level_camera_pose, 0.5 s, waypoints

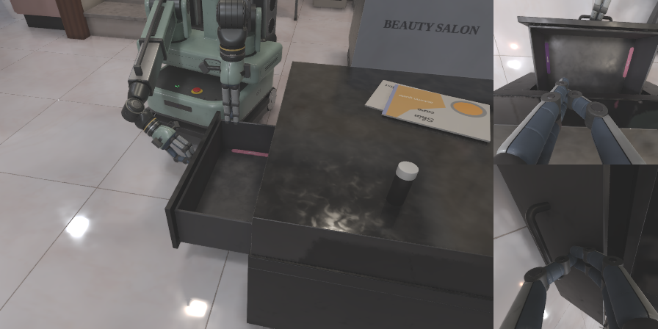R -178 713 873, 75 58 -32, 54 -81 -23, 0, tips 0 -6 145, 12 0 144, -12 4 146. L -30 467 779, 0 100 0, 21 0 98, 0, tips 0 -17 142, 12 -19 157, -12 -19 157. Camera 944, 1 64 77, 100 -1 0
R456678468575558468554419477000t500500500i500500500m500500500 L493617445500600500521500598000t500500500i500500500m500500500

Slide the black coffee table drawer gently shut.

R481679463574558468554419477000t500501499i500504502 L492617445500600500521500598000t500483485i500504499m500505499
